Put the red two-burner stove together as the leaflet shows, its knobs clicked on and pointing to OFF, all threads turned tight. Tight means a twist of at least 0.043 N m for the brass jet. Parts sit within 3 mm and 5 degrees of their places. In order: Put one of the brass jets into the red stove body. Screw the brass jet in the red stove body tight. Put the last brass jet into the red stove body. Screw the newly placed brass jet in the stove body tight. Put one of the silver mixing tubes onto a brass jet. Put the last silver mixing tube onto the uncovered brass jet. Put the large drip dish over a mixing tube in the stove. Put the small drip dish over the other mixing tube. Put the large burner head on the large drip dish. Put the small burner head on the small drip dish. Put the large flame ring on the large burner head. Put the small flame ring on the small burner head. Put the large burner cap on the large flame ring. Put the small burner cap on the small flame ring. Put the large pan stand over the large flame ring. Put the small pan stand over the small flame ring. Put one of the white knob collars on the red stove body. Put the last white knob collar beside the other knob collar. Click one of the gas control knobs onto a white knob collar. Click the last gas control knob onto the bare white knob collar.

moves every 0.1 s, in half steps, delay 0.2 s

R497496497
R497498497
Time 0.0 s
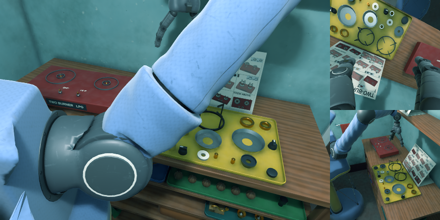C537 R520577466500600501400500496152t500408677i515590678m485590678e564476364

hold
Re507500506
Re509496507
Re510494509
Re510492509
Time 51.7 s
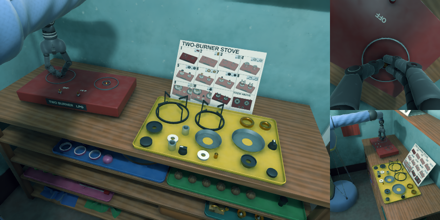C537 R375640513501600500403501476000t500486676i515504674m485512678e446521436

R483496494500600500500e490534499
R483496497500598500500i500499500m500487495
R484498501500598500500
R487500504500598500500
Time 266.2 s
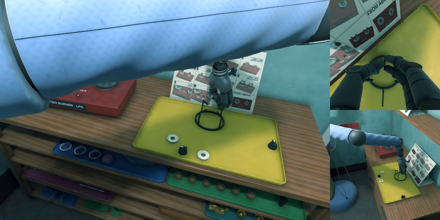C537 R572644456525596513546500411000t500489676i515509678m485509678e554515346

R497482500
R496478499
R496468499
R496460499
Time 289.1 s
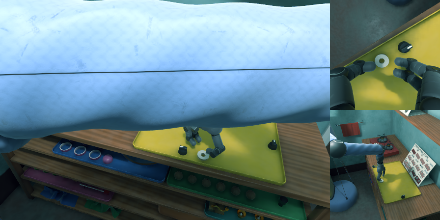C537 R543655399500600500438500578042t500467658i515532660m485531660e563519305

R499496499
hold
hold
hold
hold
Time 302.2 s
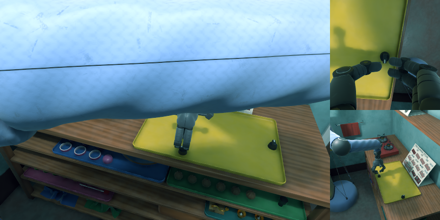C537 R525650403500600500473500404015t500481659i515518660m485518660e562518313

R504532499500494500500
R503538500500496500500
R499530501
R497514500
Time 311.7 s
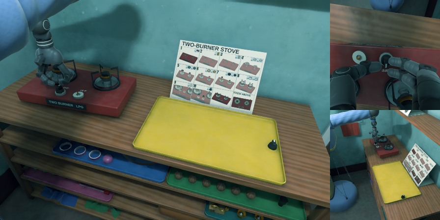C537 R387635476505600499403505523015t500480659i515518660m485518660e468503429

R599490472e585484460
R612494467499500501500e596490452
R615498464e599494446
R617500465e598498442
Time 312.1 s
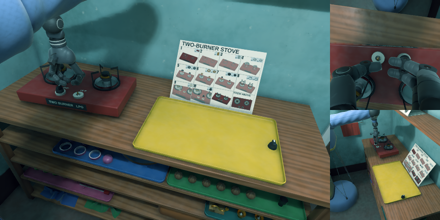C537 R404632472504600499403504524015t500480659i515518660m485518660e482499423

R616502466e592498439
R615504467500502500500e586496436
R613506466e583498433
R616508463e585506429
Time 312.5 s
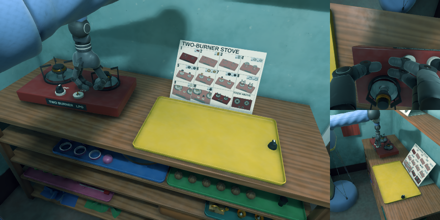C537 R431633464503600499403504524015t500480659i515518660m485518660e503497410

R616510466e581508428
R616510466500500500500e575508425
R616510466e566504425
R615510467500502500500e562504424
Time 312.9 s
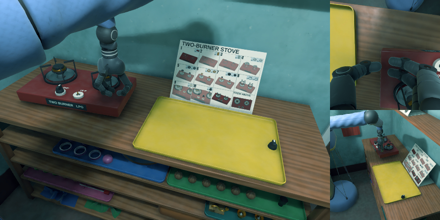C537 R457636457503600499403503524015t500480659i515518660m485518660e521497394

R615510467e561506422
R615510467e558510422
R616510466500500500500e558532419
R615510467e559542412
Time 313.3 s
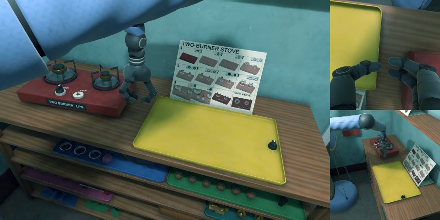C537 R483638450502600499403503525015t500480659i515518660m485518660e535498377

R616510466
R616510466
R615508467501502499500
R615506467e534532426
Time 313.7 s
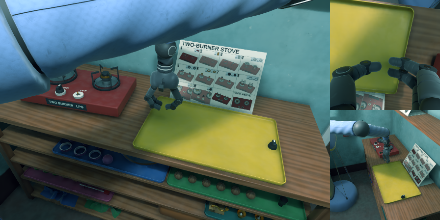C537 R509641442502600499403502525015t500480659i515518660m485518660e548504358

R615504467e530532431
R619506466e523522441
R617504467e517510449
R615502467501502499500e514512455
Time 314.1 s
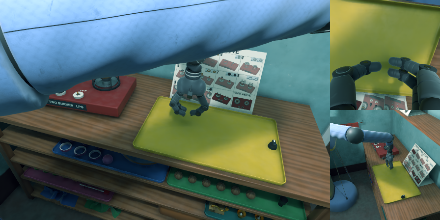C537 R535643435501600499403502526015t500480659i515518660m485518660e555509342

R616502466e513510456
R617504465e511520460
R617502467500500500500e510532467
R617502467
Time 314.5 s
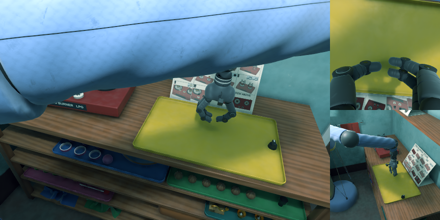C537 R561645428501600500404501527015t500480659i515518660m485518660e558511331

R617504467
R616504466
R615504467501502499500e500510506
R607504469e499516513
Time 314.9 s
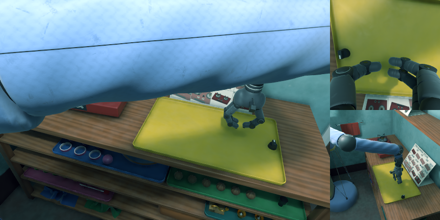C537 R587647420500600499404500527015t500480659i515518660m485518660e560515324

R596506474e500532517
R576506477
R558504484
R538500490
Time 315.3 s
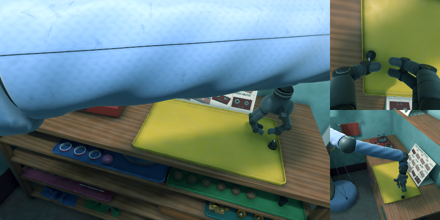C537 R610648414499600500404499527015t500480659i515518660m485518660e560519325

R523500491
R511498494
R507498496
hold
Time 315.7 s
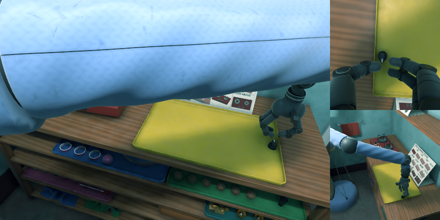C537 R618650412500600500404500527015t500480659i515518660m485518660e560521327

hold
hold
hold
hold
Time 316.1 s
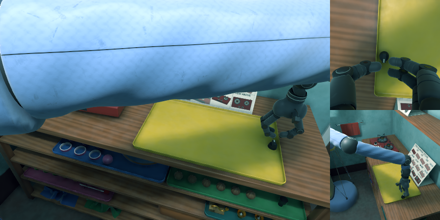C537 R619650411500600500404500527015t500480659i515518660m485518660e560521328

hold
hold
R497494497
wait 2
R496496499
hold
R497498497
R499514493501498499500
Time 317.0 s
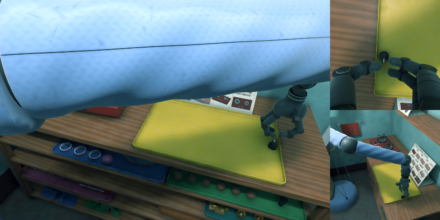C537 R619650411500600500404500527015t500480659i515518660m485518660e560521327

R500532492503494500500
R500536492
R499530496
R496516499
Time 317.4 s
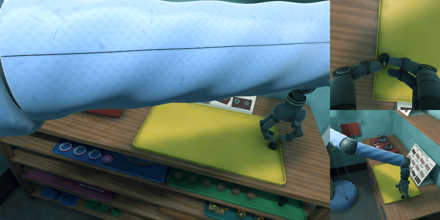C537 R620655410500600500403500525015t500480659i515518660m485518660e560523327

hold
hold
hold
R499496499t500505500i500496500m500496500
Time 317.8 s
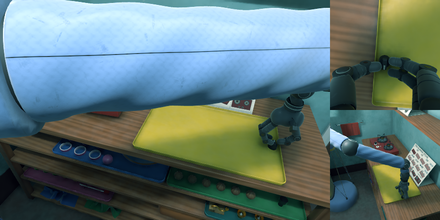C537 R619658410500600501403500525015t500480659i515518660m485518660e560525328

Rt500506500i500495500m500495500
Rt500506500i500495500m500495500
Rt500504500i500495500m500495500
Rt500501500i500498500m500498500
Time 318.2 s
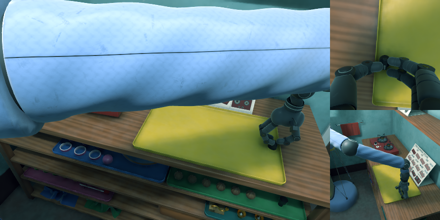C537 R620658410500600501403500525007t500485659i515514660m485514660e560526328

Rt500502497i500497498m500497498
Rt500506495i500494496m500495496
Rt500509493i500492495m500492495
Rt500509494i500493496m500493496
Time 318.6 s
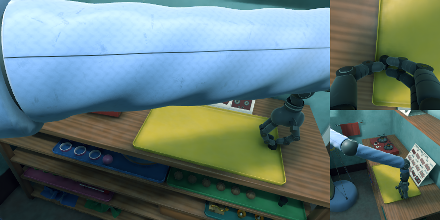C537 R620658410500600501403500525005t500485659i515512661m485512661e560526328

Rt500510494i500492496m500492496
hold
hold
R496476499
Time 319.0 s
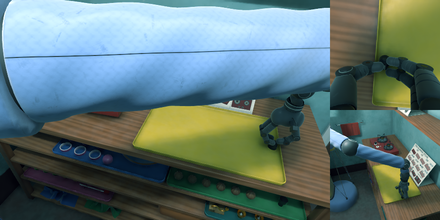C537 R620658410500600501403500525005t500485659i515512660m485512660e560526328

R494458500
R483454503
R467462507
R443472514
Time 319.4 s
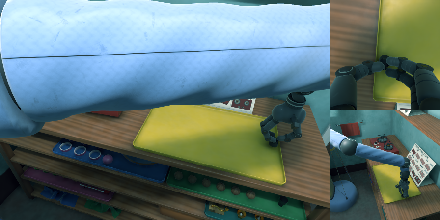C537 R619653410500600501403500525005t500485659i515512660m485512660e560524326

R419478524
R398480531
R385480533499500501500
R378482534e497486514
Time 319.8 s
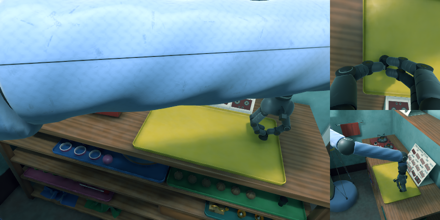C537 R606648415501600501403501525005t500485659i515512660m485512660e561520322

R377484535e494482525
R378484537499498501500
R378486537
R378488537
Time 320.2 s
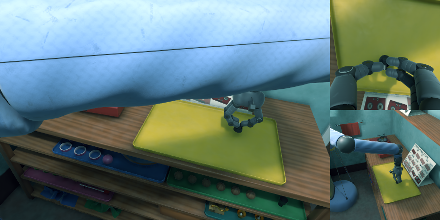C537 R580645423501600500403501525005t500485659i515512660m485512660e561517322

R378488537e492498540
R378488534e490496544
R380486535e486498554
R383486535e485498555
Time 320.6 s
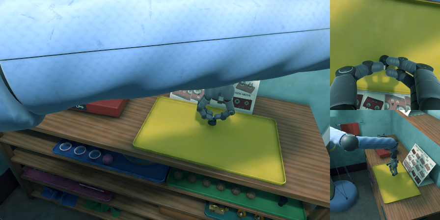C537 R554643431501600500403501524005t500485659i515512660m485512660e559516329

R380486535e483502557
R380484535e479502564
R381484534e476500566
R380486535e473500569
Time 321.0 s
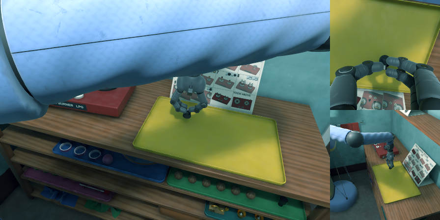C537 R528640439501600500403501524005t500485659i515512660m485512660e556515340

R380486535e468502575
R383482535499498501500e466500574
R380484535e459494581
R380484535e449472588
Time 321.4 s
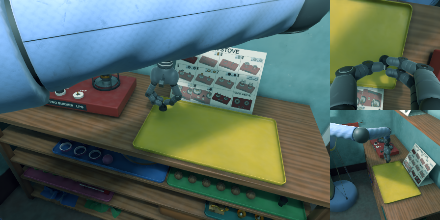C537 R502638447501600500403501524005t500485659i515512660m485512660e550514356

R378482537e446466585
R381484534500500500500e445488581
R381484534e445504578
R383486535e439504578
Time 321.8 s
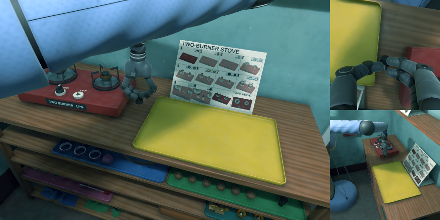C537 R476635456501600500403501523005t500485659i515512660m485512660e539509375

R383488535e435504576
R380488535e425490578
R380488535e411466581
R383494535e411476575
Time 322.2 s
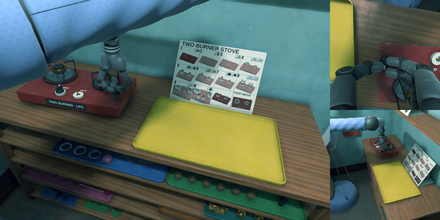C537 R450633464500600500403500523005t500485659i515512660m485512660e525509392

R387494534
R398498531
R412500526
R429500520500498500500
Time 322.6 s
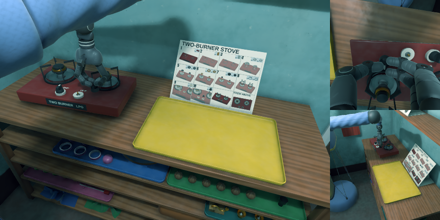C537 R425632472501600500403501523005t500485659i515512660m485512660e506504409

R442500516e453504530
R458500511
R472498506
R483498503501500501500
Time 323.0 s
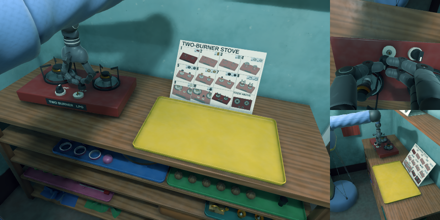C537 R411632476501600499403501523005t500485659i515512660m485512660e493506418

R489498503
R493498501
hold
hold
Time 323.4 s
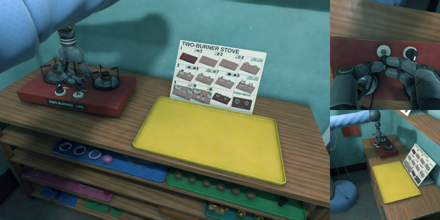C537 R408633477500600500403500523005t500485659i515512660m485512660e490506419

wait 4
R500500500
hold
hold
hold
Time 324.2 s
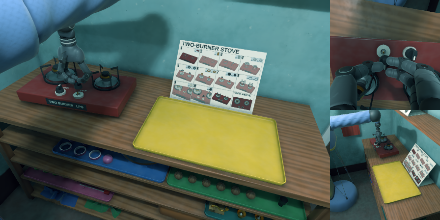C537 R408633477500600500403500523005t500485659i515512660m485512660e490506419

R497500486
R496504473500500497500
R494506472
R496508476499500499500
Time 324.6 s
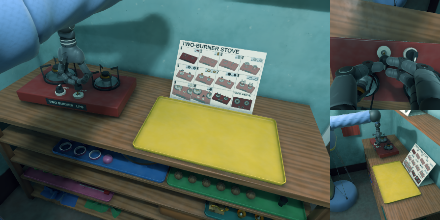C537 R408633475500600500403500523005t500485659i515512660m485512660e491507419

R497512486
R497514494
R496514499
R496514499
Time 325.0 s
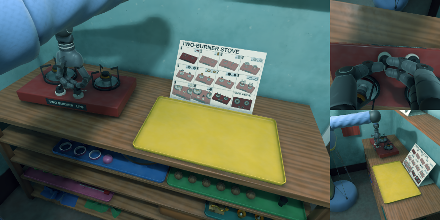C537 R408636472501600500403501523005t500485659i515512660m485512660e492508419

R499508499
hold
R499502499
hold
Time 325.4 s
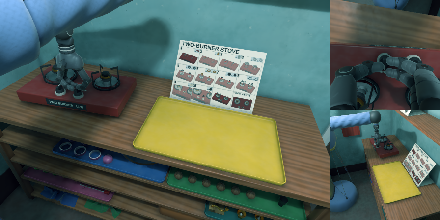C537 R408638472501600499403501523005t500485659i515512660m485512660e491510419

hold
R499506499t500514492i500489494m500489495
R499510499t500514491i500488493m500489494
R499514499m500488494
R499518499
hold
R499514499
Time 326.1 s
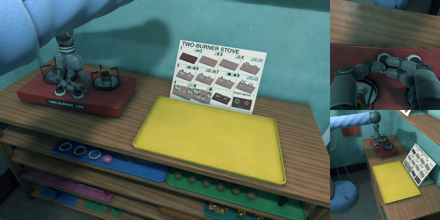C537 R408639472501600500403501523005t500485658i515512660m485512660e491511419

R499508499
R499502499
R499496499e501492499
R499492499e501492499
hold
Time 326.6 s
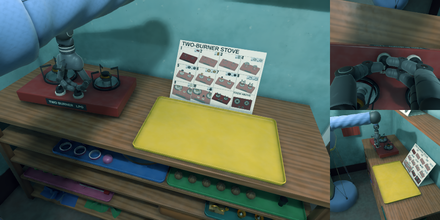C537 R408639472501600499403501523005t500485658i515512660m485512660e491511419

hold
hold
Rt500508496i500494497m500494497
R497492500t500500499i500499500m500499500
Rt500498500i500502500m500501500
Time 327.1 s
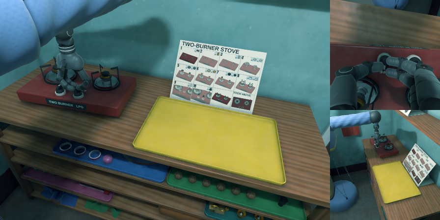C537 R408638471501600500403501523004t500485659i515512661m485512660e491510419

R497490500t500497500i500503500m500503500
R497470497t500495500i500506500m500506500
R500444497t500488500i500513500m500513500
R507420496t500482500i500517499m500517499
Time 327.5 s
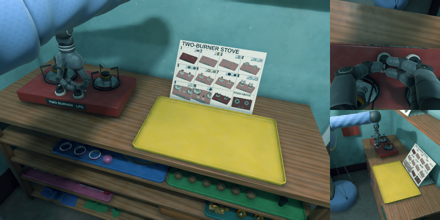C537 R408637472501600499403501523007t500484659i515513661m485513661e491509419

R518410493i500515499m500515499e520438477
R547422487e527414465
R575440482m500504500e547422450
R593460477e566458442
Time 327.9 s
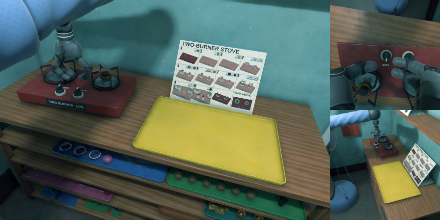C537 R410622471501600500403501523040t500467659i515530660m485529660e494499416

R605472474t500500499e578482436
R605480474e571486438
R602480474
R592480476
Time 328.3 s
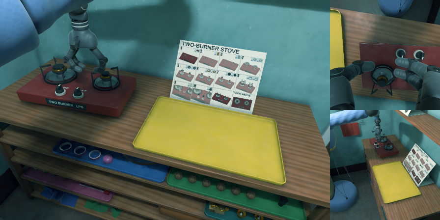C537 R429612466501600500403501523046t500464659i515534660m485533660e508487403

R581482479
R559484486
R540488491e520492475
R517494494
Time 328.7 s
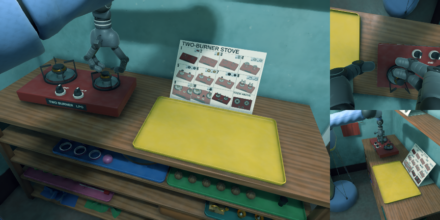C537 R450609461501600500403501522046t500465658i515534660m485533660e521485390

hold
R497498500
hold
hold
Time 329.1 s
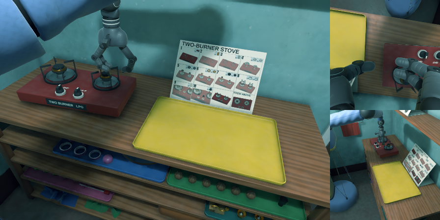C537 R456608460501600499403501523046t500465658i515534660m485533660e524483386

hold
hold
hold
hold
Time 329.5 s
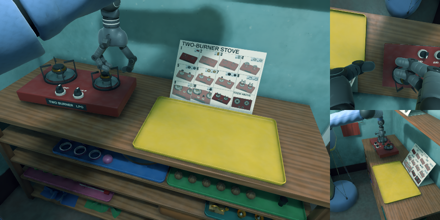C537 R456608460501600499403501523046t500465658i515534660m485533660e524483386

hold
hold
hold
hold
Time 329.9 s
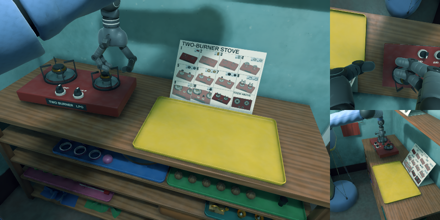C537 R456608460501600499403501523046t500465658i515534660m485533660e524483386

done
